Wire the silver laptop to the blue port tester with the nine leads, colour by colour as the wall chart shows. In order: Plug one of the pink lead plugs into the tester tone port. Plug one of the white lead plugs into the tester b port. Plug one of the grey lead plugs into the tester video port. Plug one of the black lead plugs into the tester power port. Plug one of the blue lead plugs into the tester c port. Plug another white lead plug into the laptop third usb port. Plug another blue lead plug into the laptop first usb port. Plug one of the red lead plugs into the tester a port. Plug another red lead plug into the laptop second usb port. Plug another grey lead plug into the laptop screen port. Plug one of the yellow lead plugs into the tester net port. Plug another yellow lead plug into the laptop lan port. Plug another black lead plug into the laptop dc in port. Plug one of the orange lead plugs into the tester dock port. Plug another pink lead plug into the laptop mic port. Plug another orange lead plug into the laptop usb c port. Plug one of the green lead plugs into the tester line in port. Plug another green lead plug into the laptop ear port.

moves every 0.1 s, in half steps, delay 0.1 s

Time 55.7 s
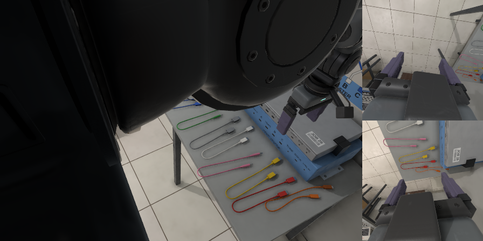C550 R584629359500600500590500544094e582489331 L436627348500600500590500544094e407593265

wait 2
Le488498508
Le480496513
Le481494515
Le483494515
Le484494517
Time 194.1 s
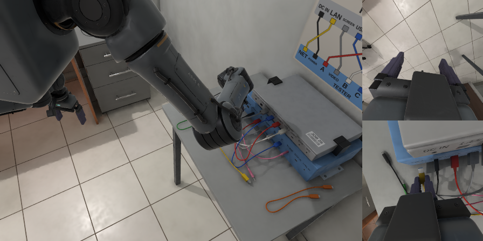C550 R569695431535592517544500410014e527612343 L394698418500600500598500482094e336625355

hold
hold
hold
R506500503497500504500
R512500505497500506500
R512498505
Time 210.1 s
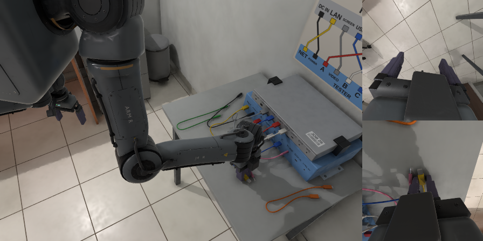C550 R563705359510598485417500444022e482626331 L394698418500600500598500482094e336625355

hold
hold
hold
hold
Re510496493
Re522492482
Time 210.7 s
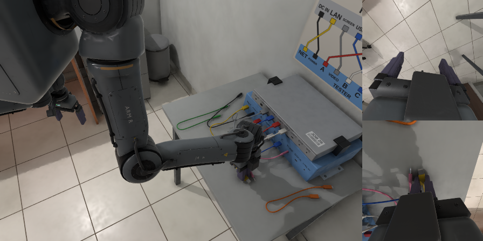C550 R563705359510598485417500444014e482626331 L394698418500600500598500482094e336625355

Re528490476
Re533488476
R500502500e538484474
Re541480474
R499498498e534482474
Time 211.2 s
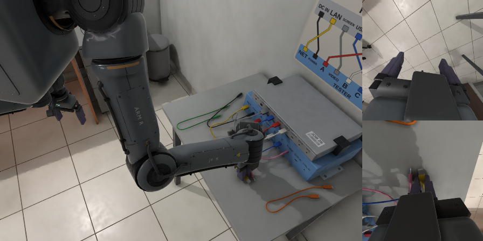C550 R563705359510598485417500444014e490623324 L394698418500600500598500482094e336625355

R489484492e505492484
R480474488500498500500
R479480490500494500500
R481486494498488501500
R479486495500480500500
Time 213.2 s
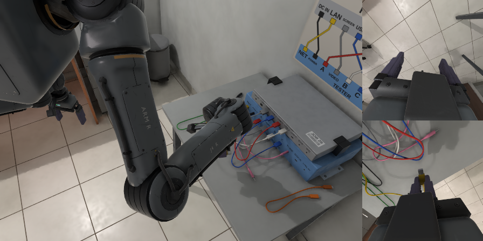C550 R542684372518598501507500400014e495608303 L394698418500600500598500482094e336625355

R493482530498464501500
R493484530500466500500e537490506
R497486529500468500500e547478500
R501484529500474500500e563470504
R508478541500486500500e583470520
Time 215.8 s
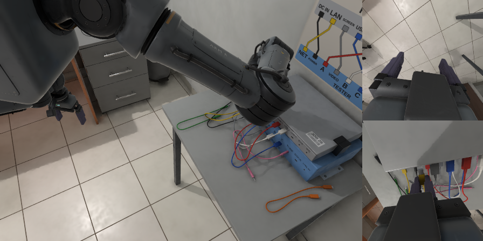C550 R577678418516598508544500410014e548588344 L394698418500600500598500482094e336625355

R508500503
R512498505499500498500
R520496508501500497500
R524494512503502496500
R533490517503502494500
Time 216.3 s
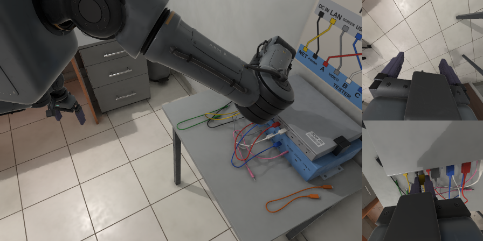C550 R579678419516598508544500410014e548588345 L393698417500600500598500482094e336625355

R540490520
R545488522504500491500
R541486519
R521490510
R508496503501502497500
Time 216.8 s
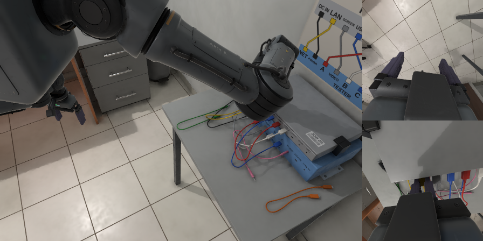C550 R582678421517598508544500410014e549588348 L393698418500600500598500482094e336625355

R496500497500500500500
R493502495500500500500
R492502493498500501500
hold
hold
hold
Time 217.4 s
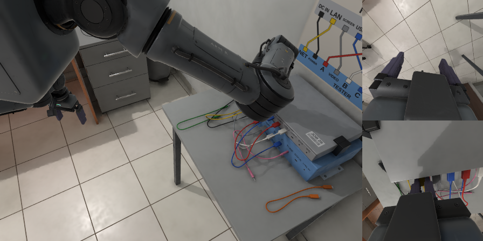C550 R582678421518598508544500410014e548589347 L394698418500600500598500482094e336625355

R492502493499500503510
R492502493499500503508
hold
hold
R498488501
R497470499
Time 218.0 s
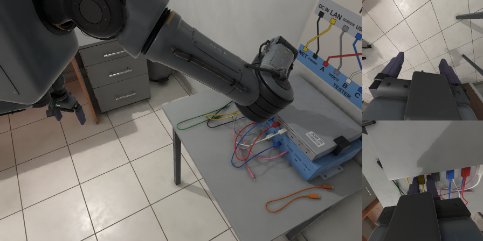C550 R581678420516598508544500410022e548589346 L394698418500600500598500482094e336625355

R490460494
R484462490
R480470497498498501500
R478480509500496500500e506488503
R477488534500490500500e509488522
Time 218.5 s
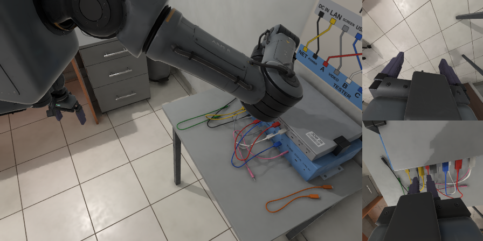C550 R578669419516598508544500410022e550584344 L394698418500600500598500482094e336625355

R475496560500482500500e504506547
R472498582500476500500e498516566
R469500593498472501500e493520578
R471500596500470500500e486524582
R473502588500472500500
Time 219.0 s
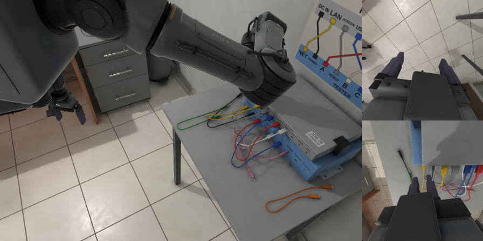C550 R570667436515598510560500420022e550586358 L394698418500600500598500482094e336625355

R483508572500480500500
R495518552500486500500
R506522533500492500500
R510518515
R507512505
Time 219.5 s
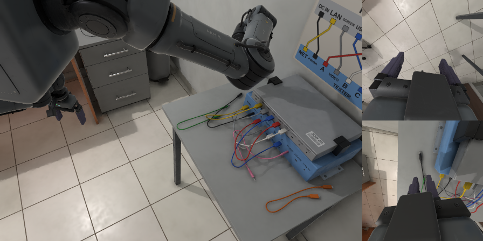C550 R567671454512598513573499432022e545591374 L394698418500600500598500482094e336625355

R504506503
hold
hold
hold
hold
R510510511500502500497
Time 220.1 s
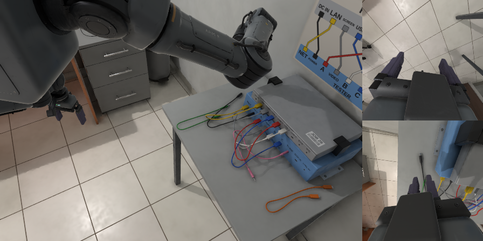C550 R568672455512598513573500432022e545591375 L394698418500600500598500482094e336625355

R521524523502504499497
R529540535502506499500
R531552538504506498500
R520562526
R509570509
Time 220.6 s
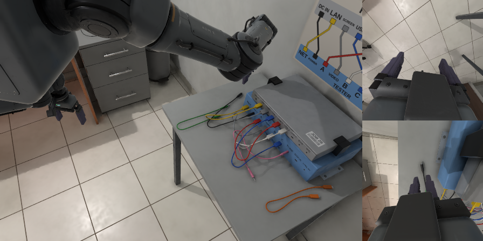C550 R573681462513598514570500429019e541593384 L394698418500600500598500482094e336625355

R503574501
R500570500
R501558502
R500546500
R500532500
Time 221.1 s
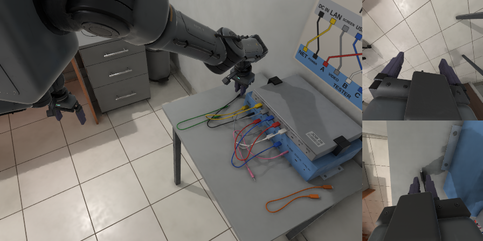C550 R575700463514598514570500429019e532596395 L394698418500600500598500482094e336625355

R500522500
hold
R501502502
R502502499
R500502500
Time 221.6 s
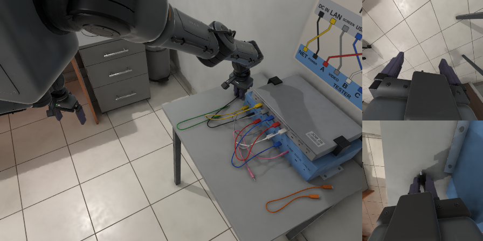C550 R575705463514598514570500429019e528596401 L394698418500600500598500482094e336625355

hold
hold
R500502500500500500481
hold
hold
hold
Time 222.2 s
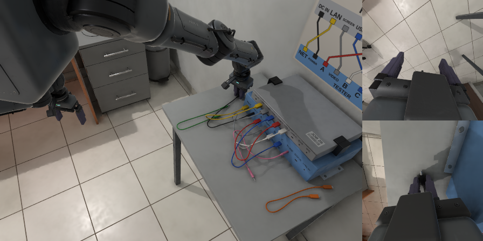C550 R575705463514598514570500429019e528595402 L394698418500600500598500482094e336625355

hold
hold
R500490500
R498470501
R498446496
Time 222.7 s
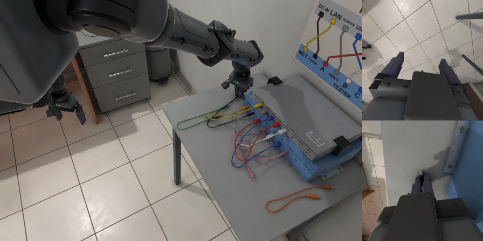C550 R574704463514598514570500429010e529596400 L394698418500600500598500482094e336625355

R493422495
R489410492
R489404492e541474457
R491412482498504501500
R493428461498510501500
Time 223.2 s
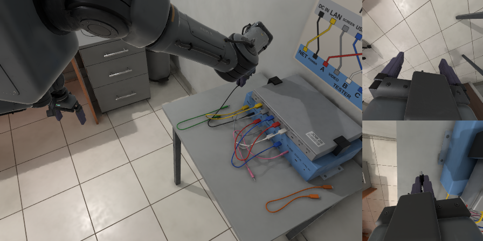C550 R572683462514598514570500429010e541593383 L394698418500600500598500482094e336625355

R496454439501516502500
R499478420501520502500
R500494412498522501500
R502500411498524501500
R502500416500522500500
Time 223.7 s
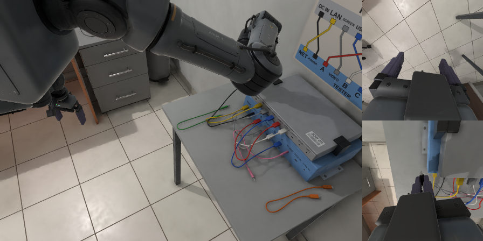C550 R572671444517598512558500419010e548589365 L394698418500600500598500482094e336625355

R501500423500520500500
R502510443501516502500
R503524467499510503500
R506528486
R505524497
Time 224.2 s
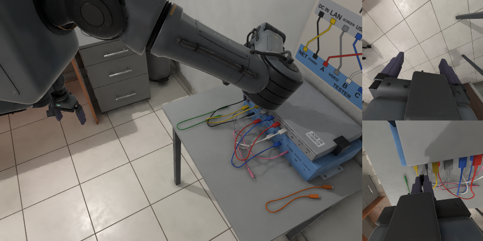C550 R573674426518598509544500410010e551583350 L394698418500600500598500482094e336625355

R503516501
R503508501
hold
hold
hold
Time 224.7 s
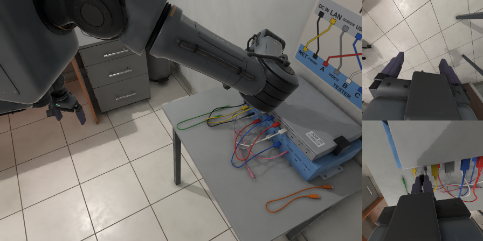C550 R573677426517598508544500410010e551585351 L394698418500600500598500482094e336625355

hold
R504500503
R508502507
R510502506
R509500504
R512496505
R517496507502500499500
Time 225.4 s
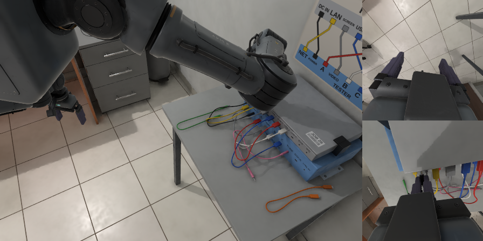C550 R575678427517598508544500410010e550586352 L394698418500600500598500482094e336625355

R520496508501502497500
R522494509502502495500
R525492510
R528492510
hold
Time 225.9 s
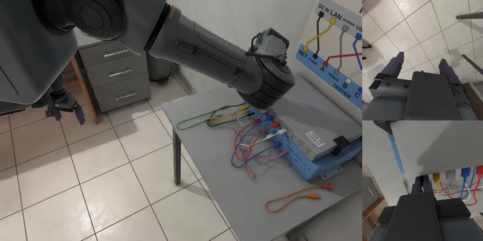C550 R577677428517598509544500410010e550586354 L393698417500600500598500482094e336625355

hold
R510496502501502497500
R501500497500500500500
R497502495
R495502496
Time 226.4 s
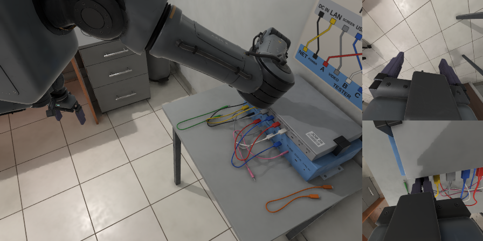C550 R578677429517598509544500410010e550586354 L394698418500600500598500482094e336625355

R495502496
hold
hold
R495502494498500501510
R495502494498500501508
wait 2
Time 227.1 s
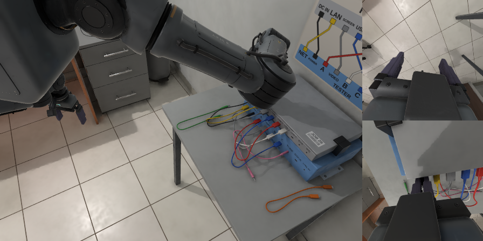C550 R578678429518598509544500410013e550586354 L394698418500600500598500482094e336625355

hold
R501500502
R498490501
R494472497
R490460494
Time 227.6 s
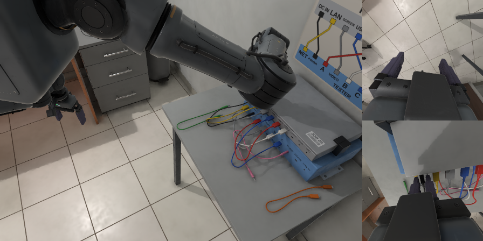C550 R577676428517598508544500410017e550586353 L394698418500600500598500482094e336625355

R485460492
R487470484500502500500
R496482471500504500500
R511490452500508500500
R530496431499512498500e519432459
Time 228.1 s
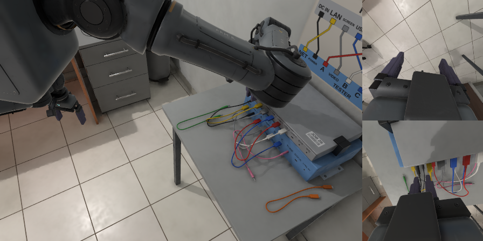C550 R575668422518598508542500409017e553579348 L394698418500600500598500482094e336625355

R538500426501512497500e523410466
R534500440501510497500e514430475
R524500451501508497500e500474469
R524500450502508499500e486510451
R534502431499512498500e476526436
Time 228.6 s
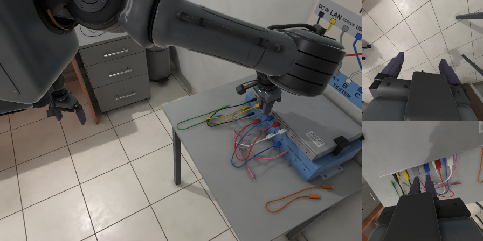C550 R584667406521598507532500405017e557563339 L394698418500600500598500482094e336625355

R545500414500514496500e464538426
R551500406500516496500e456544424
R551500406500516496500e452546433
R548500410500516496500e451546444
R547500408500516496500e454540454
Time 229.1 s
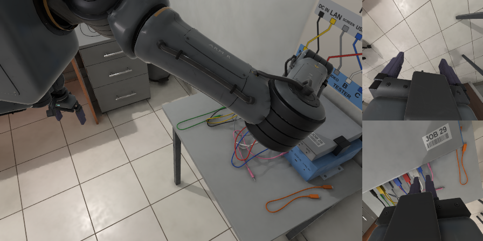C550 R597667381525597504519500402017e547574319 L394698418500600500598500482094e336625355

R548500410502516495500e456538462
R547502408500516496500e466522468
R546502411500514496500e472516476
R547500417500514496500e476518483
R542510438500512496500
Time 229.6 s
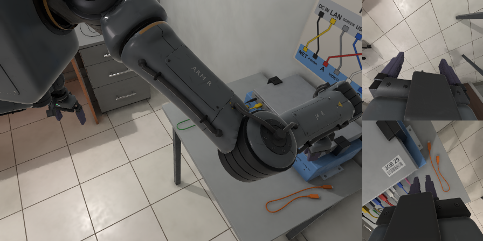C550 R610667356529596501504500400017e536582309 L394698418500600500598500482094e336625355

R539522462500508496500
R530522484
R517516498500502500500
R506508503
R501504502
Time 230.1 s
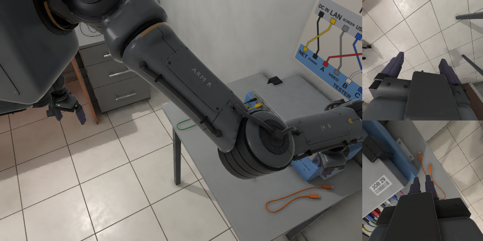C550 R618672349530595500498500400017e536584311 L394698418500600500598500482094e336625355

R500502500
hold
hold
R483504493500494500482
R463510481499486503500
R439520469498476505500
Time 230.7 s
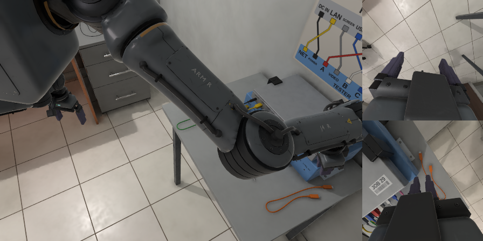C550 R617672349530595500500500400017e536584310 L394698418500600500598500482094e336625355

R424522462499470507500e441518452
R415524458498468510500e423534456
R411528458498466510500e422534462
R420528463499468507500e432524468
R433530467499472507500e444520479
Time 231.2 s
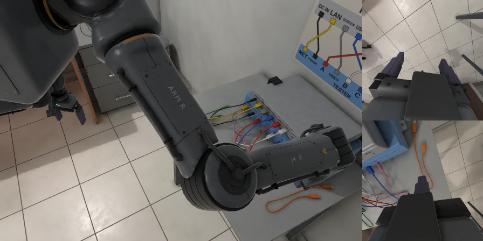C550 R596679338523597506528499404000e519589298 L394698418500600500598500482094e336625355

R454536476500480504500e457526495
R470546486499488503500e472524503
R482562491
R492570497
R497566499
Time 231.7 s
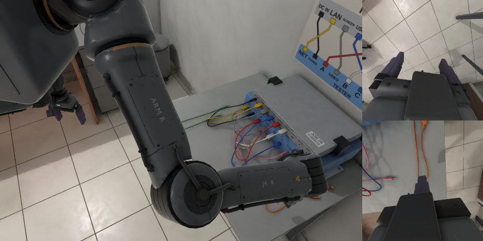C550 R584691332518598508544500410000e509596296 L394698418500600500598500482094e336625355

R500554500
R500538500
R497524499
R482512491
R465504480
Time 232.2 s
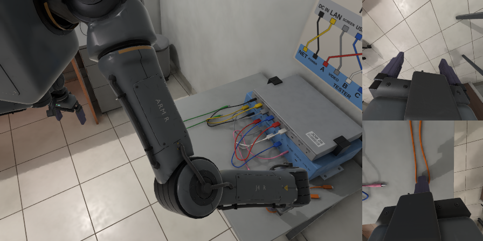C550 R584704332518598508544500410000e510601301 L394698418500600500598500482094e336625355

R450502472
R438502467
R435502466
R436502468
R440502470
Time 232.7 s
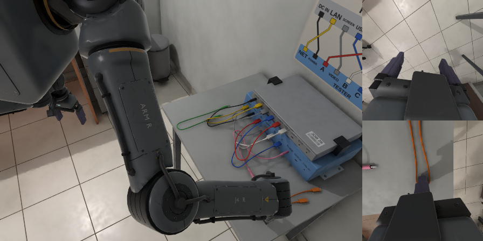C550 R571704324519598508543499410000e497599294 L394698418500600500598500482094e336625355

R448502473
R460502480
R474500489
R488484495e481500498
R505466502e483504502
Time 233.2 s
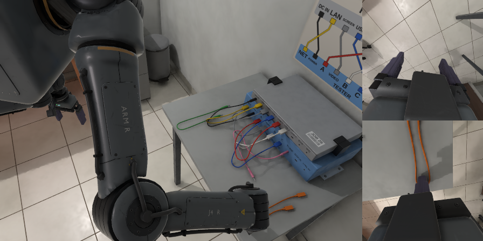C550 R559704318518598508543499410000e487596289 L394698418500600500598500482094e336625355

R529456512502500499500e498510505
R549456520503502496500e510518515
R567458530502502495500e531518520
R579462536503504494500
R586462536503504494500
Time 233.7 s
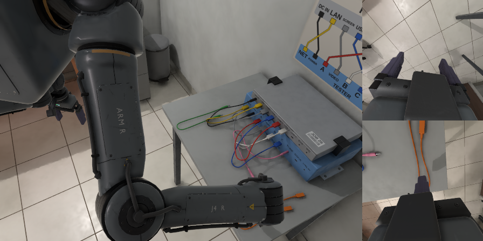C550 R568693322521597509543500409000e488599291 L394698418500600500598500482094e336625355

R587462534503504492500
R585464535503504492500
R578466534503504494500
R566470527502502495500
R551476521502502495500
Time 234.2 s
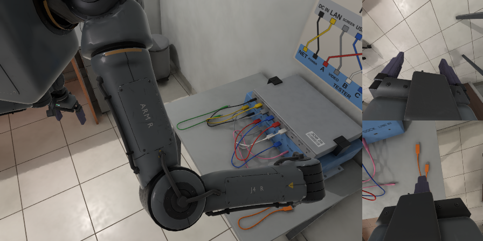C550 R591683332527595512539500408000e504599297 L394698418500600500598500482094e336625355

R532484515
R518492509
R509496504
R503500501
R500500500
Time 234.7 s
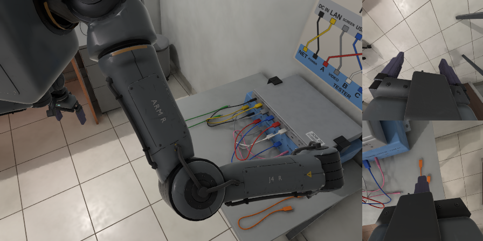C550 R600679336530595512538500408000e511599300 L394698418500600500598500482094e336625355

hold
hold
hold
R513506507500508500522
R525514514500516500500
R532518519499520498500
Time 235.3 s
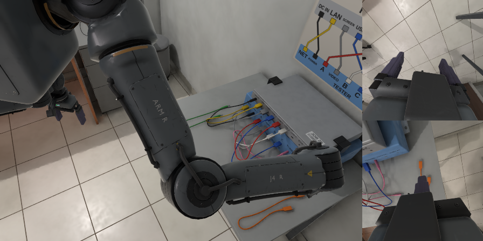C550 R602680337530595511534500406000e512599301 L394698418500600500598500482094e336625355

R532522519499522498500
R525526514500516500500
R516532510500508500500
R509552504
R504568503
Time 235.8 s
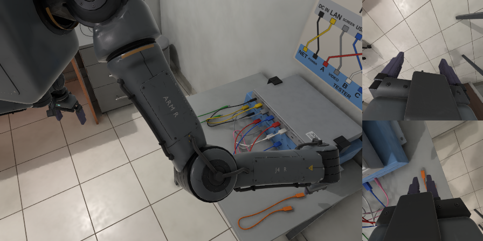C550 R608688341532595507521500402022e518603310 L394698418500600500598500482094e336625355

R499564503
R498552501
R499536498
R500522500
R500512500
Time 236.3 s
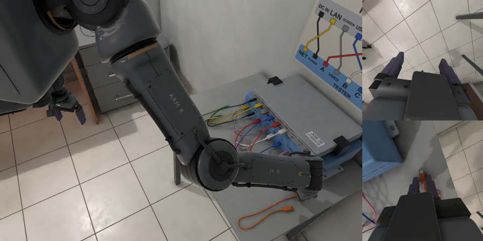C550 R608703341532595506521500402022e520606316 L394698418500600500598500482094e336625355

hold
hold
R500500500
hold
hold
R500500500500500500478
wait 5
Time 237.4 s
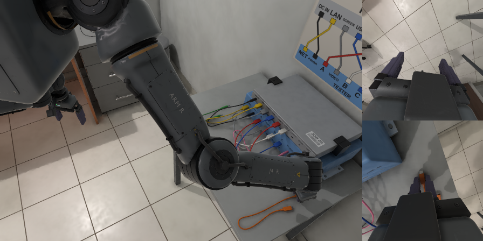C550 R608704341532595506521500402013e520606317 L394698418500600500598500482094e336625355

R500496500
R500480500
R500462500
R501450502
R497448511
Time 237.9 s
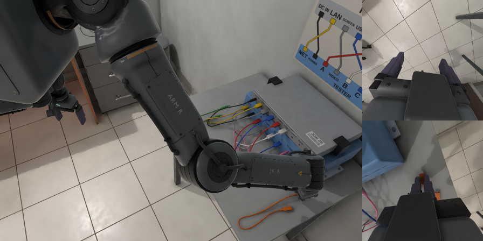C550 R608699341532595506521500402012e519605315 L394698418500600500598500482094e336625355

R491460531500492500500
R485476555500482500500
R481486573501478502500
R481490577500478500500
R482492570500480500500
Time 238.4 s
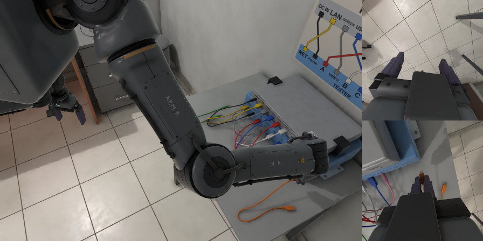C550 R605690352531595510531500405012e518605313 L394698418500600500598500482094e336625355

R485498557500484500500
R494512537500490500500
R502524521502494499500
R505526509
R502520504
